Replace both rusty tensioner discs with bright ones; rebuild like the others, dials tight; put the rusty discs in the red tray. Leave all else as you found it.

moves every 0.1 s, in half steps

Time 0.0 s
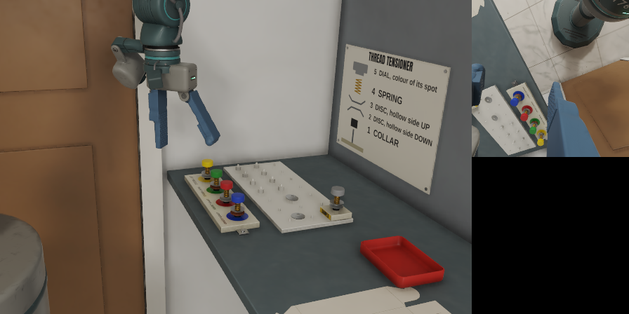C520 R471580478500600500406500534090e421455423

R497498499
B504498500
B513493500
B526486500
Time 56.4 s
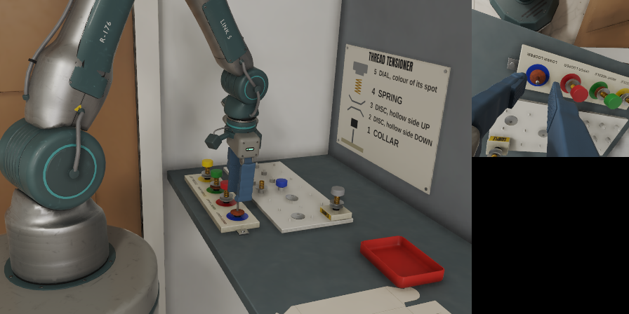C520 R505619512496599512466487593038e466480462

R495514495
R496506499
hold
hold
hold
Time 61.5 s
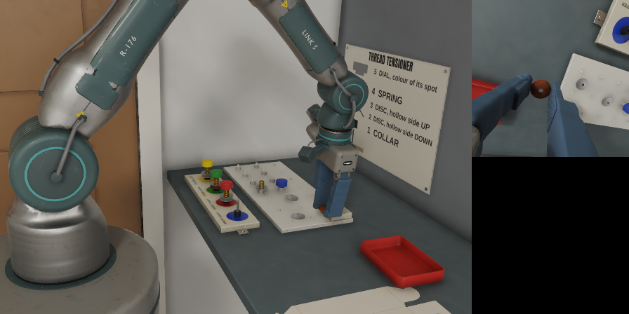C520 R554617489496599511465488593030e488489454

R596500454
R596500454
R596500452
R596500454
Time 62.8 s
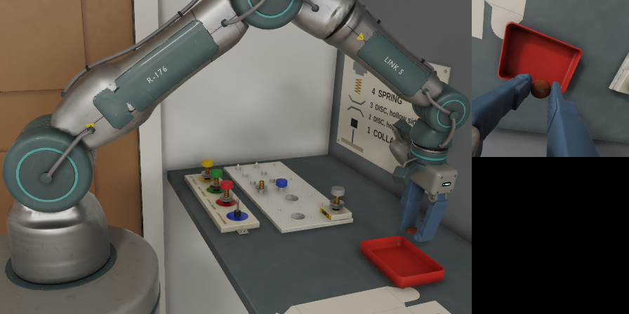C520 R591619472496599511465488593030e511507447

R489514495502502501500
R486526492
R486536490500500500500
R489540493
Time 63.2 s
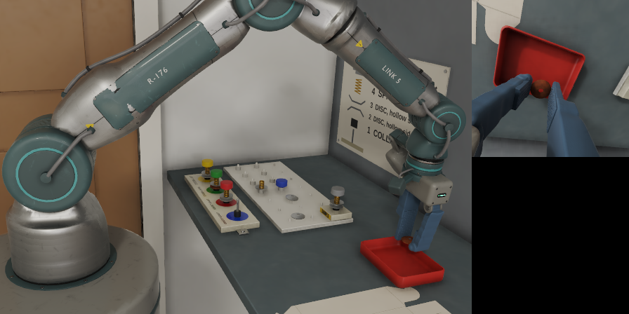C520 R589625470496599512466488593030e512508446

R495536497
R496526499
R496516499500500500510
R498504499500500500507
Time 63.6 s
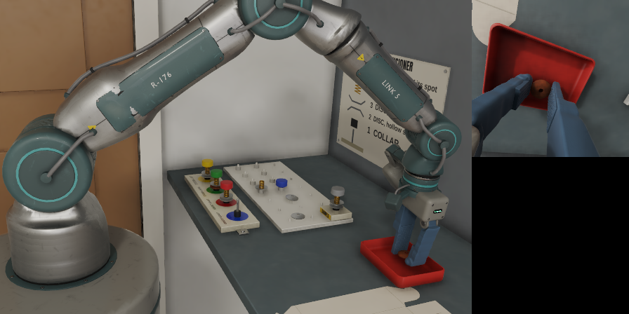C520 R588632470496599511466488593030e514511447

R498498499
hold
hold
hold
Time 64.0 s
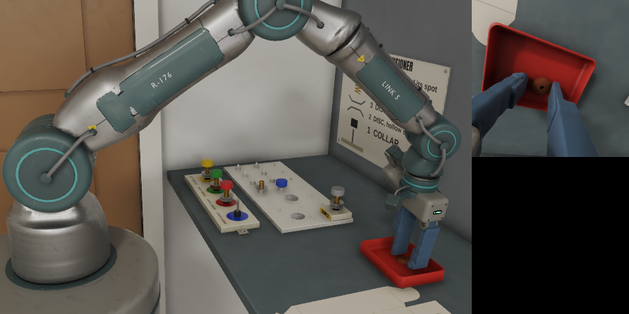C520 R588632470496599511466488593038e514511447

hold
R498496501
R497496505
R495488505
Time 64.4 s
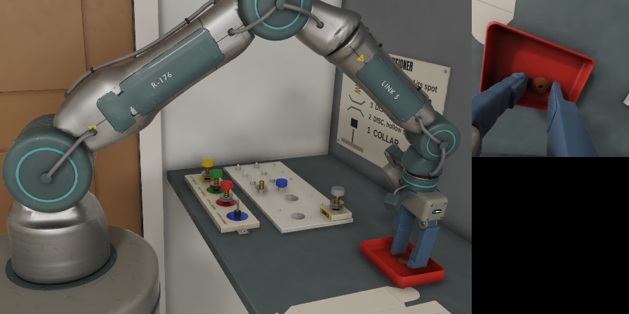C520 R588632471496599511466488593038e514511447

R496476501
R493456502
R485446508500500500506
R466446528
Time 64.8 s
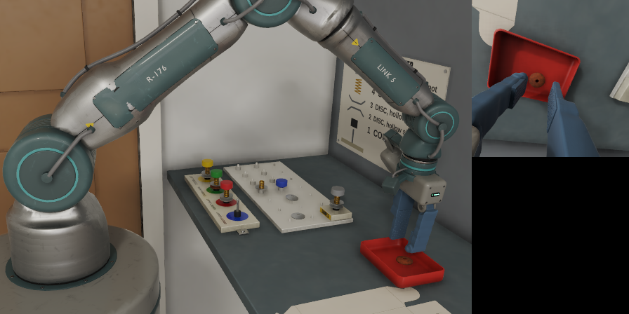C520 R586623472496599511466488593041e511507447

R446456548498500499500
R431464562
R421470570496500499500
R418474573
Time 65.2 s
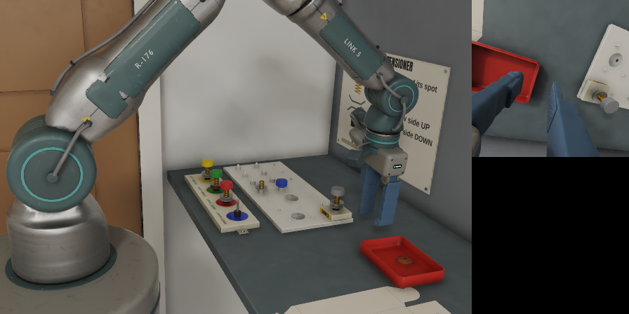C520 R571616486497600509466491593044e500497453

R417474574498498499500
R418478574498500499500
R418486573496500499500
R422508571
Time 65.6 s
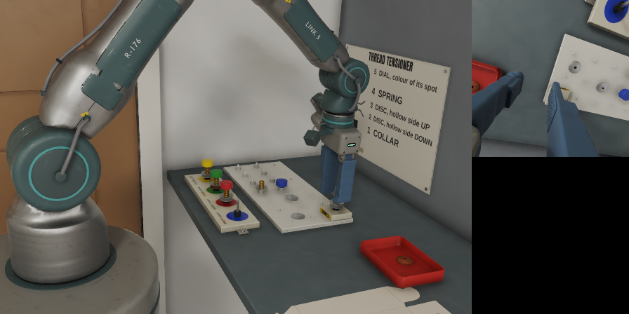C520 R554613503499600507465493594044e489491460

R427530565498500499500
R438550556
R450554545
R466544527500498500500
